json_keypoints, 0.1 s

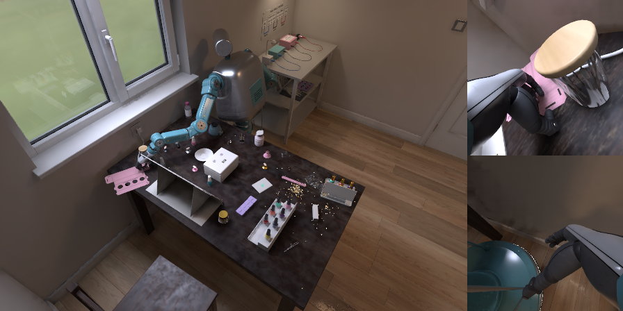R 167 -195 471, -34 52 -78, 90 -8 -43, 96, tips 15 -12 123, 21 106 124, 4 106 125. L 221 841 747, 1 2 -100, -40 -92 -2, 21, tips 17 -21 106, 17 -71 107, 7 -43 74. Base. Camera -856 1593 2058, 36 -61 -71, -86 -51 0
{"right": {"points": [207.5, -257.2, 565.3, 115.2, -190.2, 496.3, 219.3, -199.0, 445.9], "thumb": [15.0, -12.0, 123.1], "index": [21.2, 105.6, 124.2], "middle": [4.1, 106.3, 125.3]}, "left": {"points": [219.8, 839.2, 866.5, 212.9, 822.8, 746.1, 229.3, 860.2, 747.0], "thumb": [16.5, -21.4, 106.2], "index": [16.8, -71.3, 107.1], "middle": [6.5, -43.2, 74.2]}, "base": [0.0, 0.0, 0.000]}

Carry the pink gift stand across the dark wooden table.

{"right": {"points": [207.5, -256.9, 565.4, 115.2, -190.0, 496.4, 219.3, -198.8, 446.0]}, "left": {"points": [220.3, 856.8, 865.1, 212.3, 840.0, 744.7, 230.9, 878.0, 745.6], "thumb": [16.6, -21.0, 106.3], "index": [15.9, -74.4, 109.0], "middle": [6.5, -43.3, 73.9]}}
